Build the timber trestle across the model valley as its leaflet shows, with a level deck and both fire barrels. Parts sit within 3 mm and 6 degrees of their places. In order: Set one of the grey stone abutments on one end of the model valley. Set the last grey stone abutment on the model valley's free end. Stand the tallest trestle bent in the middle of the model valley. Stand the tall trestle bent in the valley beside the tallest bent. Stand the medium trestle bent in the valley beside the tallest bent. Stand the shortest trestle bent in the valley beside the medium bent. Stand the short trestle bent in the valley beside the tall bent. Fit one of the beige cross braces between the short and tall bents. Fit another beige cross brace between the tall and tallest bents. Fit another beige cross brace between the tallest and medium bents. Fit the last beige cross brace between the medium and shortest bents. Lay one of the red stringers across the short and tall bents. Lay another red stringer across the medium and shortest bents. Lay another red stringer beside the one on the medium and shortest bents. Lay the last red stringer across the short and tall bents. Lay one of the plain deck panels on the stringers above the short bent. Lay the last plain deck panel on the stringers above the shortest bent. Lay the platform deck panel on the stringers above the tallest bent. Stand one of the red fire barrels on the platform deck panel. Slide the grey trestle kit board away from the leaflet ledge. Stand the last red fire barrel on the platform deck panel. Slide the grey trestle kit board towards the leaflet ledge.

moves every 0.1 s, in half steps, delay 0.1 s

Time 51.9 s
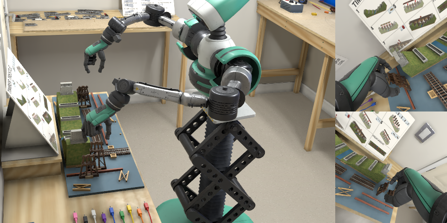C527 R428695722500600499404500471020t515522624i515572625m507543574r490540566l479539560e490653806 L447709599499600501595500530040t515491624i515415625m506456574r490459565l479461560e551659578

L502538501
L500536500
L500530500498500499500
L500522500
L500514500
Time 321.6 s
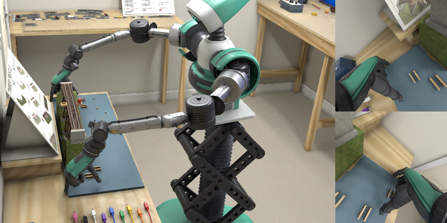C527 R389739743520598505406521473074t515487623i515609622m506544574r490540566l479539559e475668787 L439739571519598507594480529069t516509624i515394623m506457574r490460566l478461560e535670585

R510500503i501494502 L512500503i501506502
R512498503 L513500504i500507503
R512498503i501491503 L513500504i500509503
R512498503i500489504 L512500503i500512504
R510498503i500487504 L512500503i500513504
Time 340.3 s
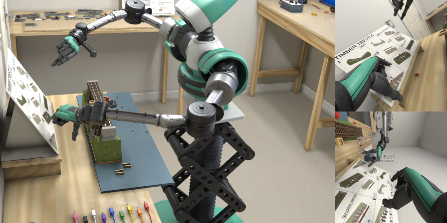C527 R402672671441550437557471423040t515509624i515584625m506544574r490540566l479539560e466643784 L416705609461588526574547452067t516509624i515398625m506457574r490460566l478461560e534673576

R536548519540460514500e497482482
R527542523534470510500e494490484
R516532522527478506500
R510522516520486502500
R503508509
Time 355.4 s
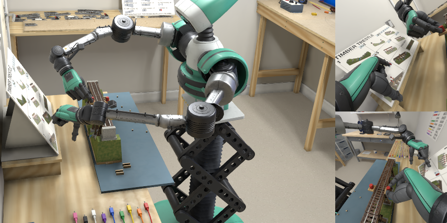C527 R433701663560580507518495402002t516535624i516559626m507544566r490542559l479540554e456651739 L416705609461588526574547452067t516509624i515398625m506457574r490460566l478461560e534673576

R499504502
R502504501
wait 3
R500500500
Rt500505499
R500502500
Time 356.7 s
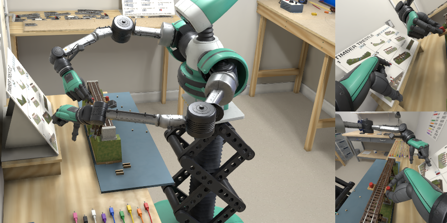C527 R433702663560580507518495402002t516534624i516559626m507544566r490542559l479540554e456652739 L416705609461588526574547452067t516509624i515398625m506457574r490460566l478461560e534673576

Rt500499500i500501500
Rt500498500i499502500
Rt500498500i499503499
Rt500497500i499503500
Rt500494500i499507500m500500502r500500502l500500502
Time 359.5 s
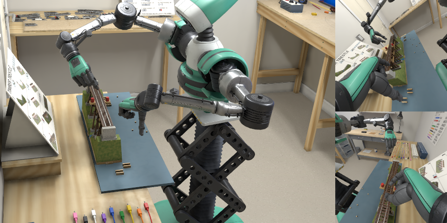C527 R439691678553585507520496402014t515527624i515567626m506544574r490540566l478539560e459639761 L485697606491598517554519418067t516509624i515398625m506457574r490460566l478461560e582660574

R554518620499496518500 L625564495489526488500e584488533
R556522621499496518500e553510637 L618578496486524490500
R556522621499496518500e564528636 L604594495486524490500
R553524622497498518500e573554632 L586606499486524490500
R551526622497496518500e585562621 L556604500488522492500
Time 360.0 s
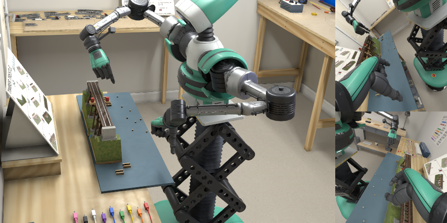C527 R452697709537593505522497403014t515527624i515567626m506544574r490540566l478539560e474643796 L513718605502600507537505407067t516509624i515398625m506457574r490460566l478461560e598656582

R551532622499496518500e596576610 L529592500490518493500
R552536620499496518500e607586597 L510574501493510496500
R552540618499498516500 L502556499496504499500
R551550615499498516500 L502544499
R550560611499496518500 L502540501
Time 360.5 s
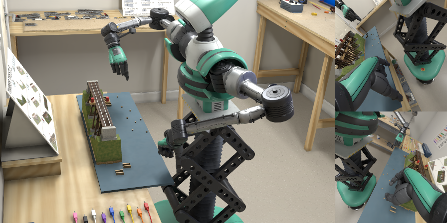C527 R465707738521598503525497403014t515527624i515567626m506544574r490540566l478539560e503665819 L517737605505600501529500404067t516509624i515398625m506457574r490460566l478461560e594657580

R545576601499496518500 L500534500
R538588589499496516500e623568508 L500526500
R527594562500496515500e594544499 L500514500
R518590539500498513500e562522496
R509574519e525498499
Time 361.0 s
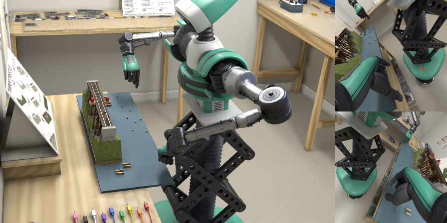C527 R473728756506600501527499404014t515527624i515567626m506544574r490540566l478539560e530680822 L517742605505600501529499404067t516509624i515398625m506457574r490460566l478461560e592658579

R502558507e503482505
R499546502e488470507
R499542502e484470506
R500534500e486478504
R500526500e489484503
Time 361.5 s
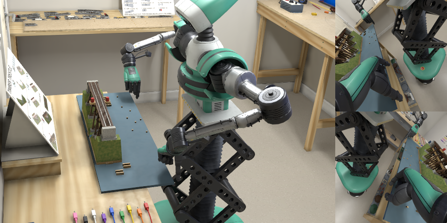C527 R473740757506600501527500404014t515527624i515567626m506544574r490540566l478539560e528674823 L517742605505600501529499404067t516509624i515398625m506457574r490460566l478461560e592658579

R502514501
hold
R500500500
hold
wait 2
R496498499 L494498498
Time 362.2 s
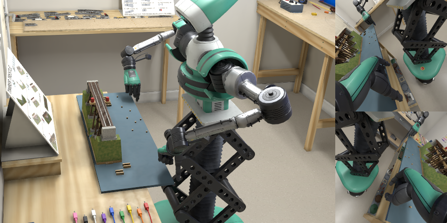C527 R473742757506600501527500404014t515527624i515567626m506544574r490540566l478539560e527673823 L517742605505600501529499404067t516509624i515398625m506457574r490460566l478461560e592658579

R490498497 L490498497
R489498497e479488500 L489498497
R489498497e479486500 L490500497
R492500498e485490500 L490500497
R494500498 L492500498
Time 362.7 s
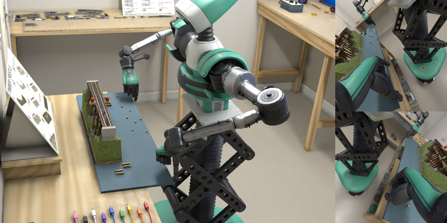C527 R470742757506600501527500404014t515527624i515567626m506544574r490540566l478539560e524671823 L514742604505600501529499404067t516509624i515398625m506457574r490460566l478461560e590659578

R494500498 L494498498
R494498498 L494498498
R494498498 L494500498t499500500
R492500498t499500500 L492500498
R487500496 L489500497
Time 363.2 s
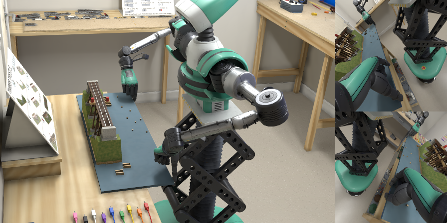C527 R469742756506600501527500404014t516527624i516567626m506544574r490540566l478539560e522670823 L513742604505600501529499404067t517509624i516398625m506457574r490460566l478461560e589659577

R483500495 L483500495t497500500
R475500493t497501500 L477500493i498500500
R471500491 L471500491t495500500i497500500
R466498490t496501500i498500500 L466500490t494500499
R464500489i498500499 L464500489i496500499
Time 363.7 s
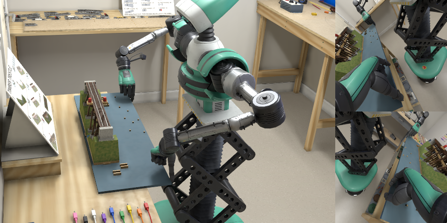C527 R465742755506600501527500404014t517526625i516566626m506544574r490540566l478539560e516669822 L509742603505600501529499404067t518509624i517398625m506457574r490460566l478461560e585661576

R461500490499500502500 L462500489t493500499i496499499
R461500490t496501499 L462500489t494500500
R462498489 L462500489t494500500
R462500489t496501499 L462500489
R464500489i499500500 L462500489
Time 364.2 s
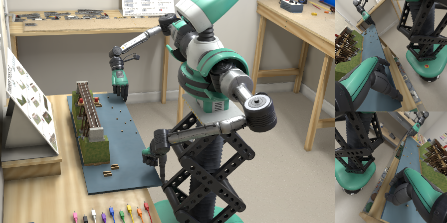C527 R457742752506600501527500404014t516526624i515566625m506544574r490540566l478539560e507667821 L501742601506600501529500404067t516509624i515398625m506457574r490460566l478461560e579664573

R464498489t498502499 L462500489t494500499i497499499
R462498489t499508499i501494499m500500499r500500499l501500499 L462500489
R462498489t500513497i502488497m500500497r500500497l501500497 L462500489
R464498489t501517496i503485496 L464500489i498500500
R467500492t499510497i501490497m500500497r500500497 L467500490i498501500
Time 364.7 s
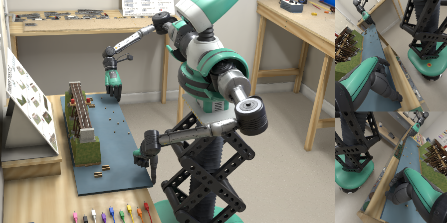C527 R450742750506600501527499404000t518536622i517558623m506544572r490540563l479539557e500665818 L494742598506600501529500404067t515509624i514397624m506457574r490460566l478461560e572666572

R471500493t498501500i500499500m500500497r500500497l500500498 L471500491t495500500i499503500
R475502494t498494501i499504501m500500497l500500498 L473500492i499504501
R478502496t498492502i499506502m500500497r500500497l500500498 L477500493i499504501
R482502497t497491502i498507502m500500497r500501498l500501498 L483500495i499505502
Rt497492502i498508502m500500499l500501499 L487500494t495499500i499506501
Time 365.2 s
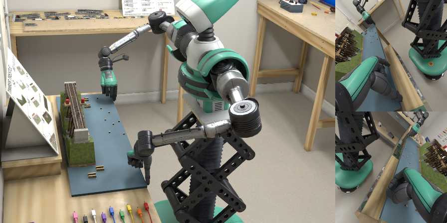C527 R446741749506600501527499404000t518537622i517556623m506544567r491540560l479540554e495665816 L489742597505600501529500404067t515510624i515399625m506457574r490460566l478461560e568668572

Rm500500501r499501501l500501501 Li499507501
R490502497t497494501i498508502m500500503r499500502l500500502
Rt497494501r500500503
Ri498508503m500500503l501499502 Lt494498500
R494502498r500500502 L496500499i498503501
R500502500i498509503m500500502r500500502l500499502 L502500501i498504501
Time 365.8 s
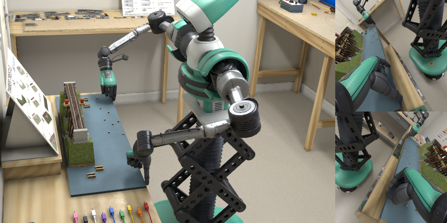C527 R445741749506600501527499404002t518533623i517557623m506544570r490541562l479540556e495665816 L489742597505600501529500404064t515510624i515404626m506457574r490460566l478461560e568668572

R506500502 L506498500
R510496503t498496501i499507501m500500501l500500501 L512492502
R511482505t498495501i499505500r500500501 L511480503t497499500i500496500
R507466504t499490501i499510500m500500501l501500501 L506464502t499500500i501491499
R499448498500502500500t500484501i500516501m500500502r500500502 L496448501500498500500t504501500i502491498
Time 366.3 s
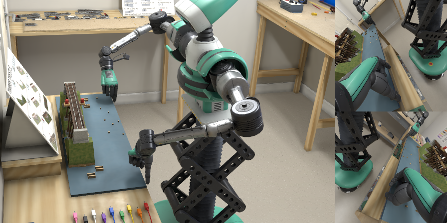C527 R447739750505600501527500404013t515527624i515566625m506544572r490541564l479539558e499665818 L491739597505600501530499404062t510508624i514406627m506457574r490460566l478461560e571666572

R488432490499506502500t500484500i500516500l500500501 L485432502500494500500t505501500i501494498
R482426484499508504500i500511500l500500501 L474426503499492502500
R477430480499512504500 L466430502499490504500i500496499
R477442480499512504500 L465444504499488504500
R477454480499512504500t500499500 L467456505499488504500
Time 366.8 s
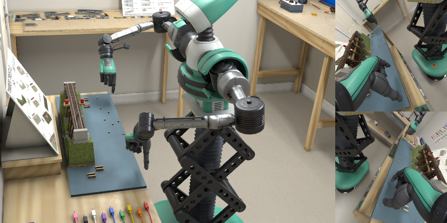C527 R443723746503600500521500402039t515510624i515584626m506544574r490541566l479539560e500664818 L486723598503600501535500406065t515509624i515400626m506457574r490460566l478461560e571665572

R482468484499510504500 L474468503499490504500
R487480488499508502500 L481478501
R492488493499504502500 L487488500499496502500
R497494497
hold
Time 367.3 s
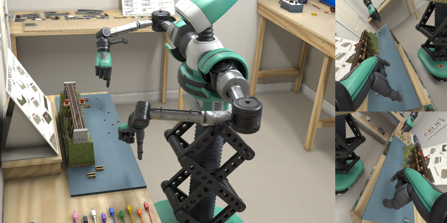C527 R440716743500600499514499401040t515509624i515584626m506544574r490541566l479539560e498663817 L480717598501600500541500409067t515509624i515397625m506457574r490460566l478461560e569665572

hold
hold
hold
hold
hold
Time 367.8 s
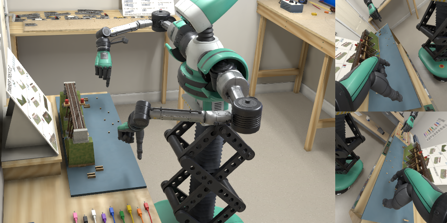C527 R440716743500600499514499401040t515509624i515584626m506544574r490541566l479539560e499663817 L480717598500600500541500409067t515509624i515397625m506457574r490460566l478461560e569665572

hold
hold
hold
hold
hold
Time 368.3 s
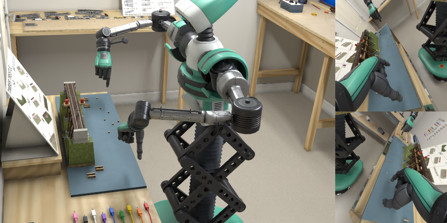C527 R440716743500600499514499401040t515509624i515584626m506544574r490541566l479539560e499663817 L480717598500600500541500409067t515509624i515397625m506457574r490460566l478461560e569665572

done
